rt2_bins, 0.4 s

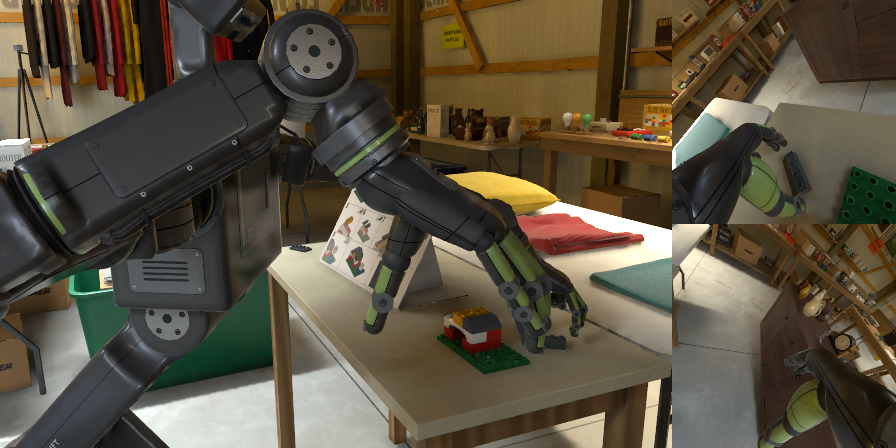R 377 -398 310, 0 0 -100, 100 0 0, 96, tips 15 -12 123, 21 106 124, 4 106 125, -13 107 122, -28 104 102. L 569 249 40, 0 0 -100, -100 9 0, 76, tips 15 -1 124, 24 -92 126, 6 -93 125, -10 -40 66, -21 -39 60. Base. Camera 369 -844 496, -17 96 -23, 99 17 -3

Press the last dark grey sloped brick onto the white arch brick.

0 128 128 128 128 128 128 0 128 128 128 128 128 128 128 128 128 128 128 128 128 128 128 128 128 115 128 128 128 52 128 128 128 128 128 128 128 128 128 128 128 128 128 128 128 128 128 128
